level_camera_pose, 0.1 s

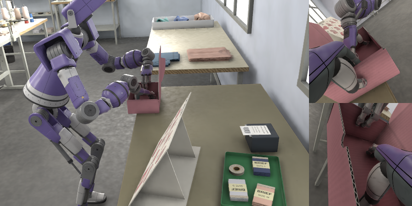R -110 782 1625, 2 100 1, 61 -3 79, 96, tips 15 -37 105, 21 130 107, 4 130 108, -13 131 104. L -95 728 1772, -1 96 -28, 7 28 96, 11, tips 14 -34 123, 23 -59 124, 5 -60 123, -10 -43 56. Base. Camera 1579, -2 43 90, 100 5 0
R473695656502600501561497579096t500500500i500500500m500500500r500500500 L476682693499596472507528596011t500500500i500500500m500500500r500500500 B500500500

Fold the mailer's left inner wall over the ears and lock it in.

R472698656500600500561500579096t503503503m502487507 L476681693498593462506538592000t504474489i498514494m500509495r500501499
